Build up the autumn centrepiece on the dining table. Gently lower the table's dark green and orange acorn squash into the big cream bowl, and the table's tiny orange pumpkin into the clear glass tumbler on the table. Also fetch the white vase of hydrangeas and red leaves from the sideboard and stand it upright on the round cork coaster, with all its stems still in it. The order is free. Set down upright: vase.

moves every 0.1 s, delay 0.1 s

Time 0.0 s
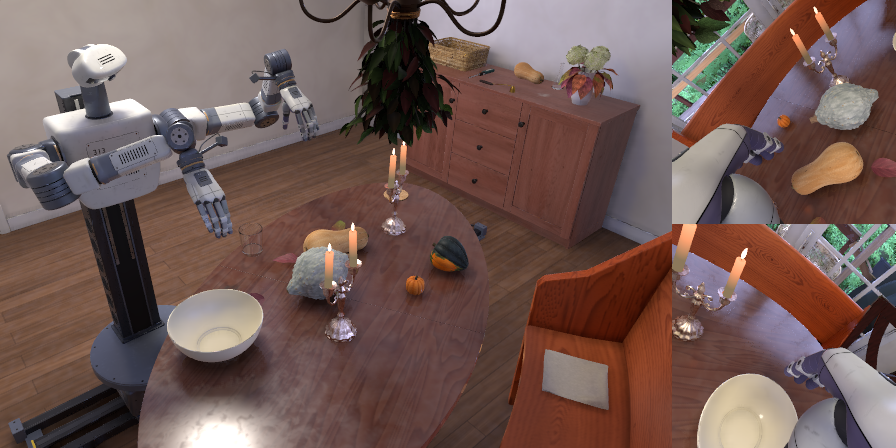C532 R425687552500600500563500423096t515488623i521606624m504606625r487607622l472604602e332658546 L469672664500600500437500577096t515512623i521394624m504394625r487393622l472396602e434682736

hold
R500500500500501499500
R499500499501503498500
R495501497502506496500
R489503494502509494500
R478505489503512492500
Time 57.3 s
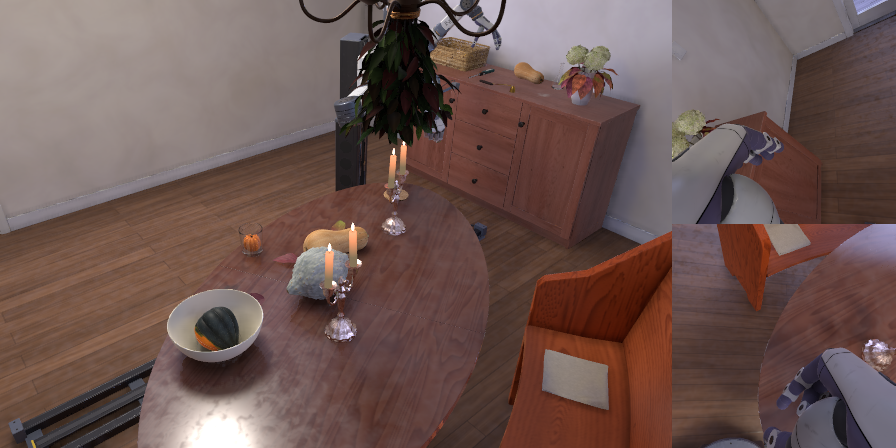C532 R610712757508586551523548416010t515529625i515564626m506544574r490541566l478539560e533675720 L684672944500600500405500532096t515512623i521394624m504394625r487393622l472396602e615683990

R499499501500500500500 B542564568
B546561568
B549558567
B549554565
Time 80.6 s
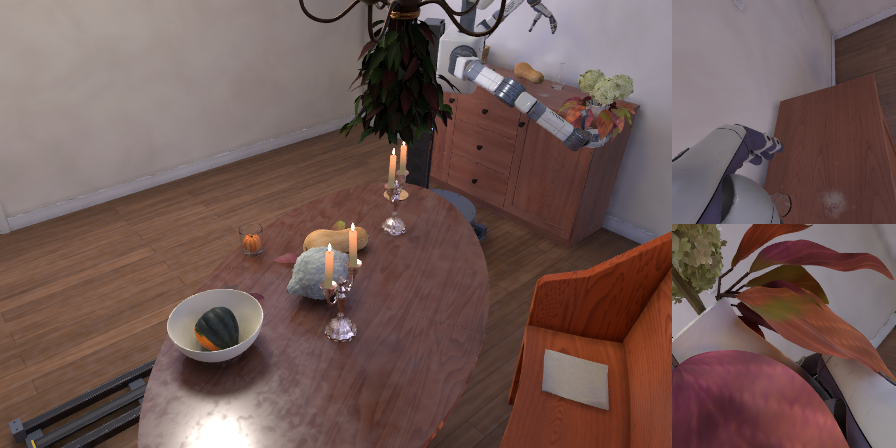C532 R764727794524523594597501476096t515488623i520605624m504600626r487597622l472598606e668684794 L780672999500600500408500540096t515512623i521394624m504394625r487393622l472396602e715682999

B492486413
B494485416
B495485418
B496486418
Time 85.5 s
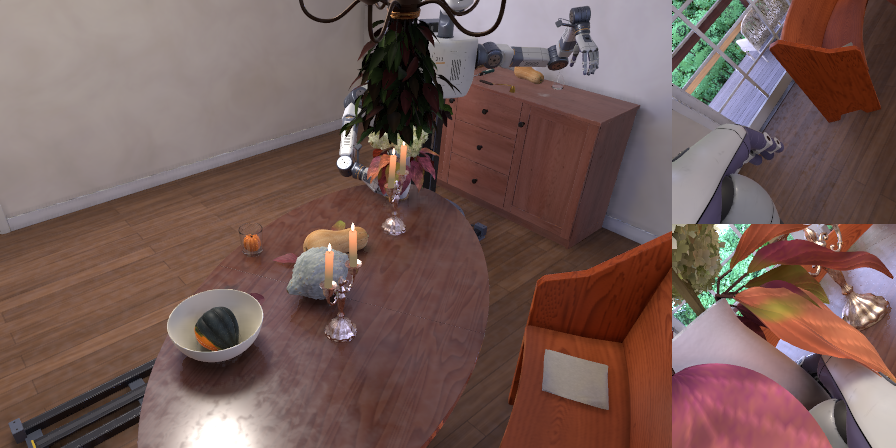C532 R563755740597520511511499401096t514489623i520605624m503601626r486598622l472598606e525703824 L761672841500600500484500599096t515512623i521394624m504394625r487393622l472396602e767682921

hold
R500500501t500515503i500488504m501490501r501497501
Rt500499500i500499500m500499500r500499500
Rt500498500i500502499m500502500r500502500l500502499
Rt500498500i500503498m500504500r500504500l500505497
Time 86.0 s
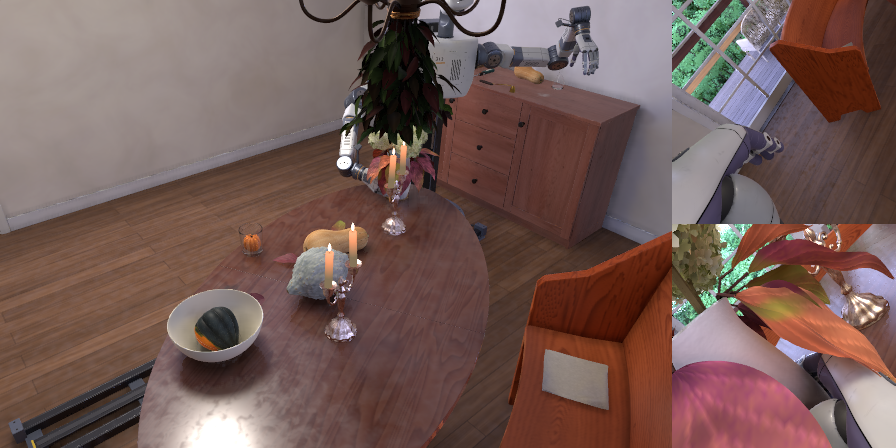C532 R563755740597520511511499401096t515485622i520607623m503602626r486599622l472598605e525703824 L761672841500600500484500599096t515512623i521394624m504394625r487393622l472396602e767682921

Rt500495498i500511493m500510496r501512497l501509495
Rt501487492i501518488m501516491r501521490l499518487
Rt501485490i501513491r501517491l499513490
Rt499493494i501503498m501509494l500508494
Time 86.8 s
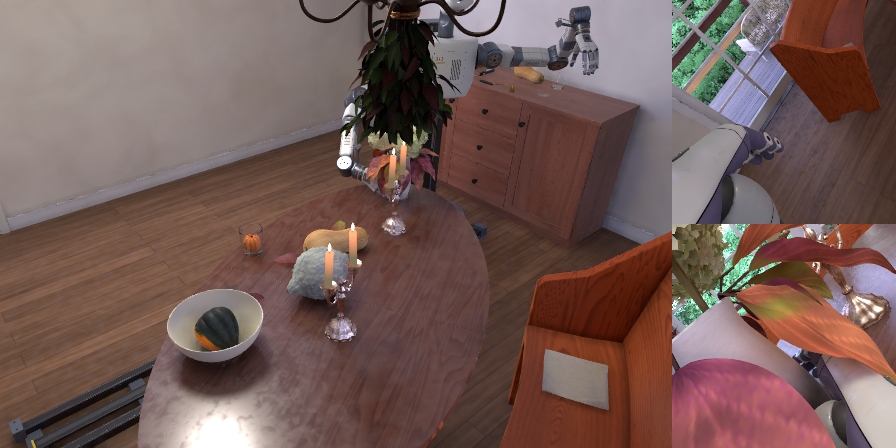C532 R563755740597520511511499401096t515473614i521621615m504621616r487621613l471617592e525703824 L761672841500600500484500599096t515512623i521394624m504394625r487393622l472396602e767682921

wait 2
R500501500499500501500
R499502500496500502500
R497504500493501504500
R495506501489501505500
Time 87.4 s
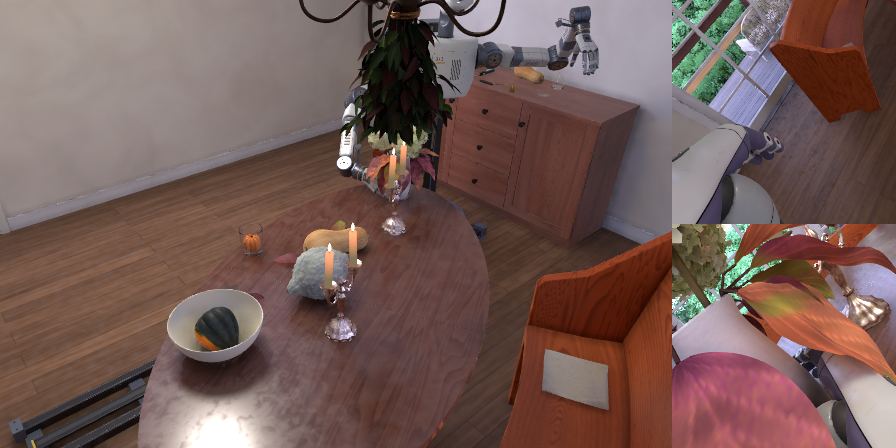C532 R562757740597523510511495401096t515473614i521621615m504621616r487621613l471617592e525704825 L761672841500600500484500599096t515512623i521394624m504394625r487393622l472396602e767682921

R493507502487501507500
R492508502487501507500
R490507503489501507500
R489506504491501505500
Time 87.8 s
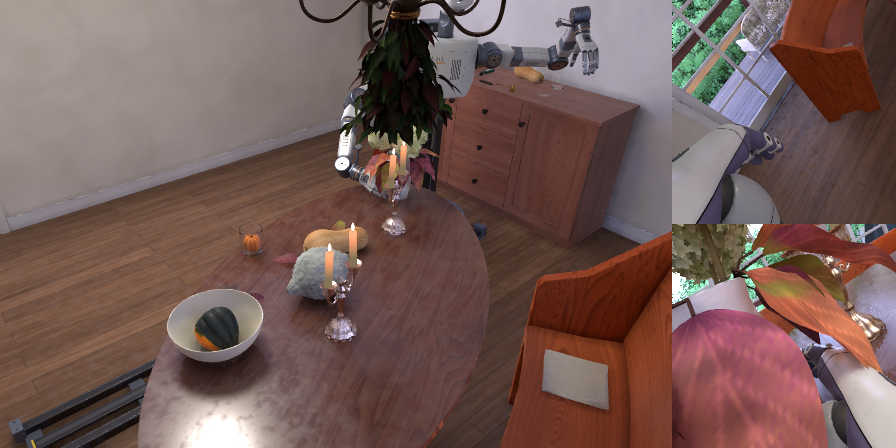C532 R559760741594533504511479403096t515473614i521621615m504621616r487621613l471617592e523705826 L761672841500600500484500599096t515512623i521394624m504394625r487393622l472396602e767682921

R486503505494501503500
R484502508
R482500512
R482500515
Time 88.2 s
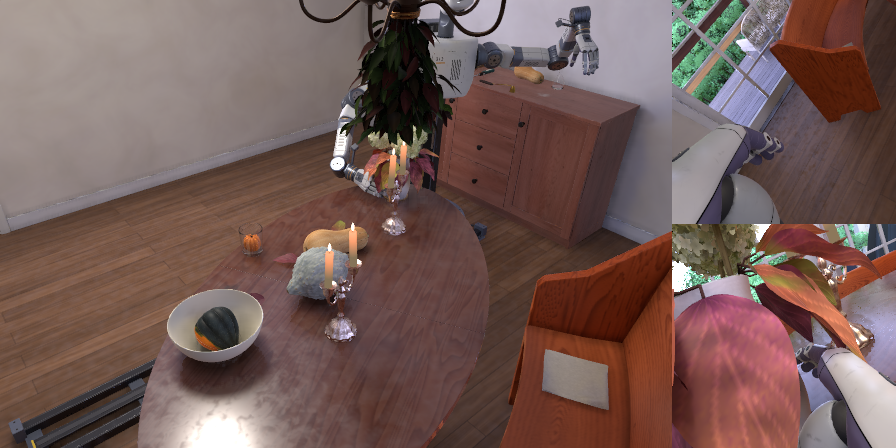C532 R553761744593536501511474404096t515473614i521621615m504621616r487621613l471617592e520705829 L761672841500600500484500599096t515512623i521394624m504394625r487393622l472396602e767682921

R483500518
R485500520
R487499521
R489499522
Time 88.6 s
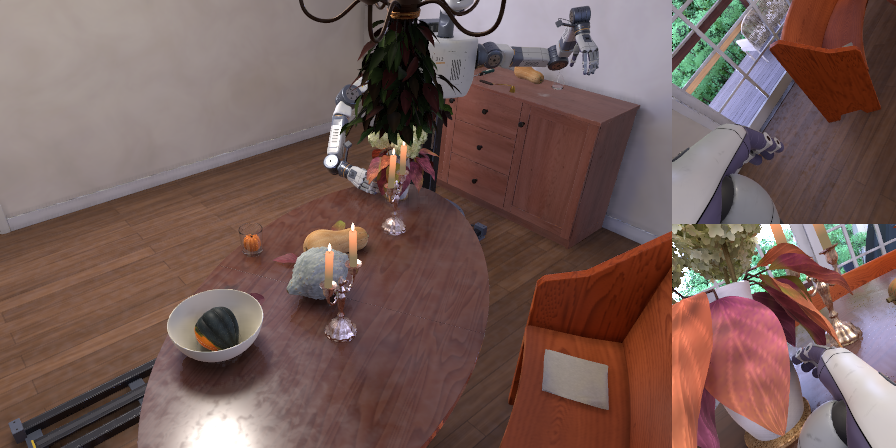C532 R547761751593536501511474404096t515473614i521621615m504621616r487621613l471617592e513702834 L761672841500600500484500599096t515512623i521394624m504394625r487393622l472396602e767682921

R491500523
R493500524
R494500524
R494500524
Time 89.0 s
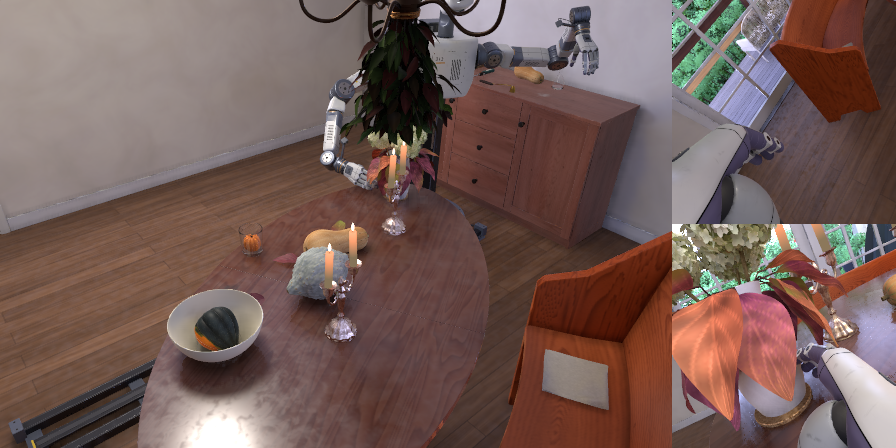C532 R544761761593536501511474404096t515473614i521621615m504621616r487621613l471617592e506698841 L761672841500600500484500599096t515512623i521394624m504394625r487393622l472396602e767682921

R494500524
R494500524
R492499523
R490498522
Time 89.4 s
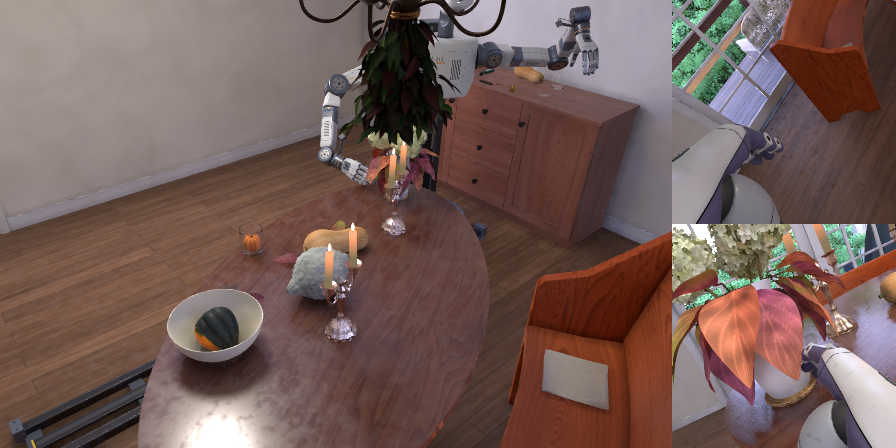C532 R541761770593536501511474404096t515473614i521621615m504621616r487621613l471617592e500695848 L761672841500600500484500599096t515512623i521394624m504394625r487393622l472396602e767682921

R483496519
R475492516
R468488513
R466486510
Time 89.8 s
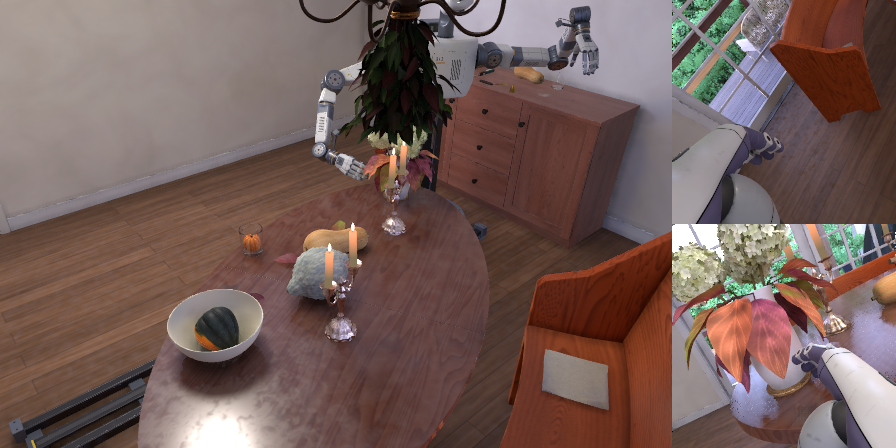C532 R532758777593536501511474404096t515473614i521621615m504621616r487621613l471617592e497692853 L761672841500600500484500599096t515512623i521394624m504394625r487393622l472396602e767682921

R464484510502501498500
R463482512506502496500
R465481513508502494500
R468482512509502494500
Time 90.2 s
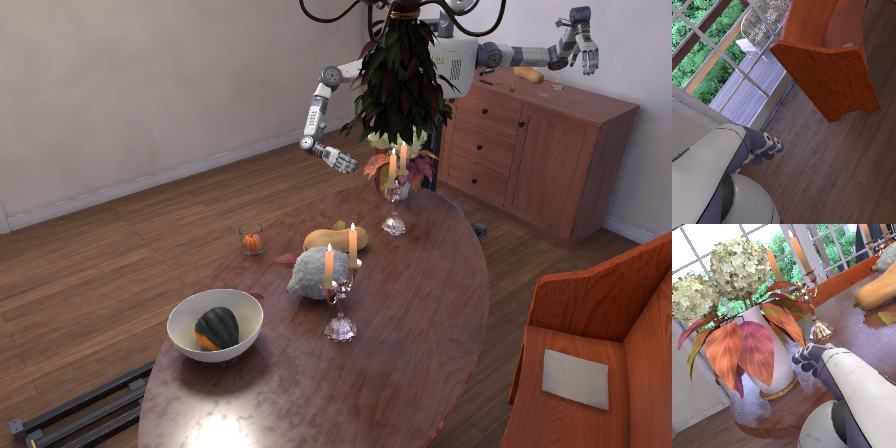C532 R518751781595532501508480402096t515473614i521621615m504621616r487621613l471617592e494689858 L761672841500600500484500599096t515512623i521394624m504394625r487393622l472396602e767682921

R476486510507502494500
R482490507506502496500
R491494504
R495497501501500499500
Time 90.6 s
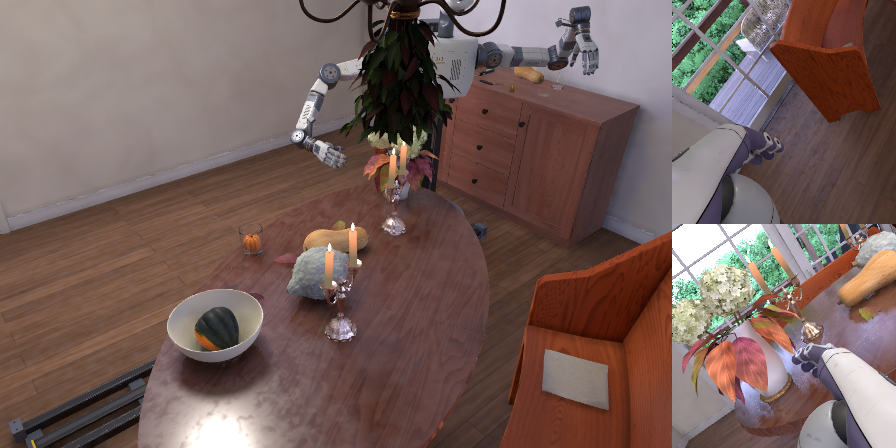C532 R511746785596526501504487401096t515473614i521621615m504621616r487621613l471617592e493687861 L761672841500600500484500599096t515512623i521394624m504394625r487393622l472396602e767682921

hold
hold
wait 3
R501501499
hold
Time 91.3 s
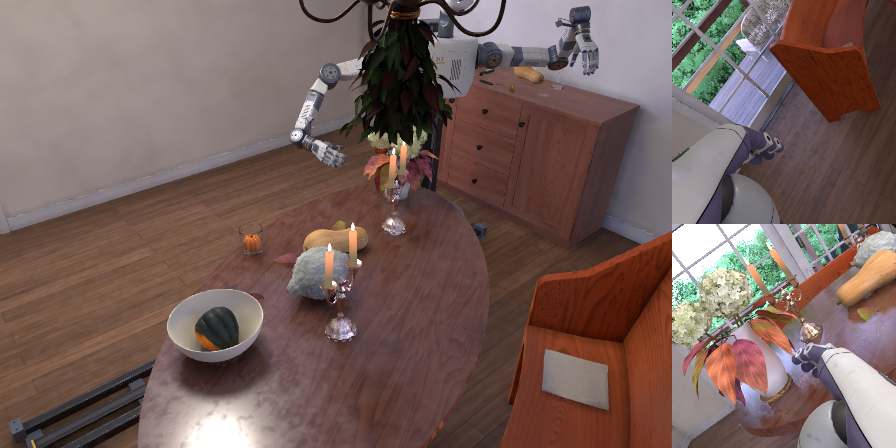C532 R510746785597526501505487401096t515473614i521621615m504621616r487621613l471617592e493688860 L761672841500600500484500599096t515512623i521394624m504394625r487393622l472396602e767682921

hold
hold
hold
hold
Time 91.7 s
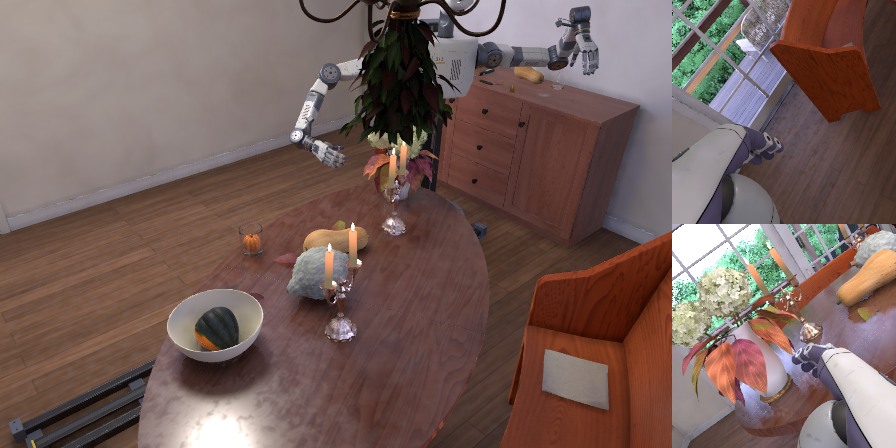C532 R510746784597526501505487401096t515473614i521621615m504621616r487621613l471617592e493688860 L761672841500600500484500599096t515512623i521394624m504394625r487393622l472396602e767682921

hold
hold
hold
hold
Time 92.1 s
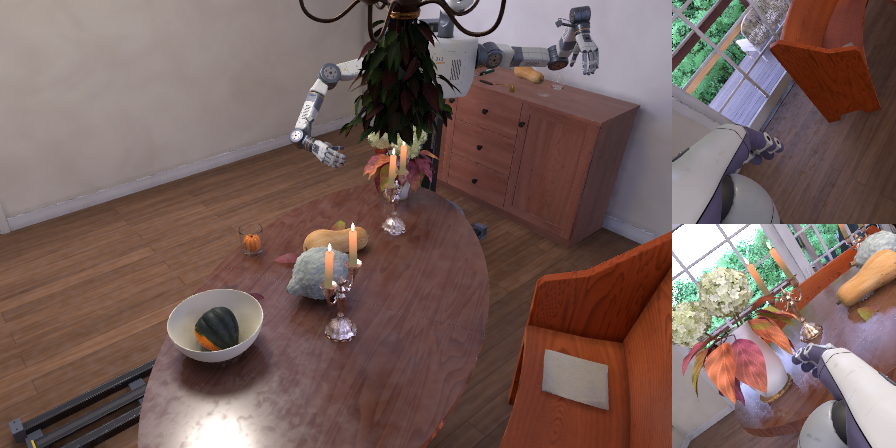C532 R510746784597526501505487401096t515473614i521621615m504621616r487621613l471617592e493688860 L761672841500600500484500599096t515512623i521394624m504394625r487393622l472396602e767682921

hold
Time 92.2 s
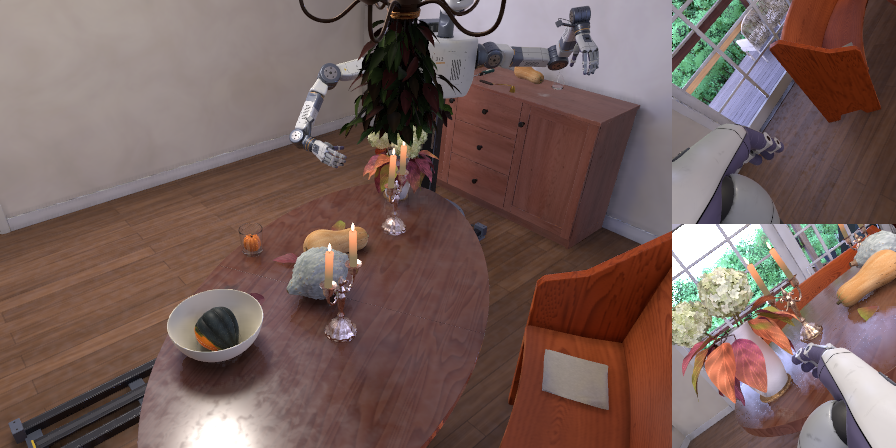C532 R510746784597526501505487401096t515473614i521621615m504621616r487621613l471617592e493688860 L761672841500600500484500599096t515512623i521394624m504394625r487393622l472396602e767682921

hold
hold
hold
hold
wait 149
done
